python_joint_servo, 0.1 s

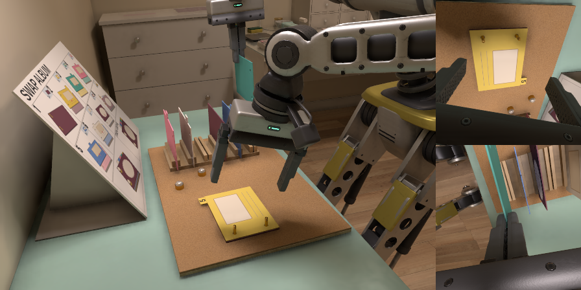R joints 118 23 -109 100 -62 77 -17, 403 -49 230, -4 4 -100, 100 -4 -4, 2. L joints 86 58 -95 104 -98 67 -53, 487 238 105, 24 -15 -96, 95 -16 27, 102. Torso joints 383. Base. Camera 651 676 404, -23 -86 -45, -96 28 -5
right.servo_j([2.067, 0.397, -1.906, 1.751, -1.085, 1.351, -0.303])
right.gripper.move(0.002)
left.servo_j([1.501, 1.004, -1.652, 1.809, -1.717, 1.164, -0.923])
left.gripper.move(0.102)
torso.move(0.383)
base.move(0.000, 0.000, 0.000)

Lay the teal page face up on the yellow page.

right.servo_j([1.984, 0.320, -1.872, 1.554, -0.984, 1.363, -0.278])
right.gripper.move(0.000)
left.servo_j([1.507, 1.106, -1.610, 1.959, -1.782, 1.045, -0.983])
left.gripper.move(0.110)
